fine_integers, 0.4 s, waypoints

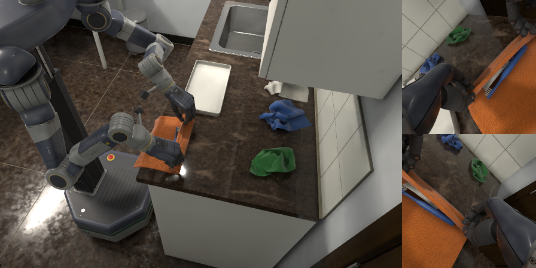R 469 -167 949, 9 3 -100, 97 23 9, 0, tips 17 43 122, 23 58 125, 6 56 124, -11 42 56, -22 42 51. L 458 25 949, 8 -2 -100, -97 21 -9, 0, tips 16 -42 122, 21 -59 126, 4 -57 125, -13 -52 122, -28 -54 109. Base. Camera 658 -655 1761, -11 61 -79, 97 23 3
46945,-16684,94921,19095,24245,1161,0,1659,4304,12189,2347,5835,12496,572,5623,12419,-1054,4242,5604,-2204,4186,5120,45817,2533,94881,-19370,24066,-1109,27,1632,-4229,12242,2105,-5861,12579,403,-5652,12468,-1272,-5235,12166,-2783,-5449,10949,0,0,0

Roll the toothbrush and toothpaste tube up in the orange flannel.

46987,-16785,94667,19018,24143,1274,0,1632,5269,11800,2220,5148,12259,553,5027,12121,-1076,4268,5572,-2141,4112,5146,45831,2591,94666,-19273,23955,-1295,0,1683,-5281,11820,2028,-4864,12240,427,-5283,12287,-1272,-5228,12168,-2783,-5349,10949,-15,2,-1
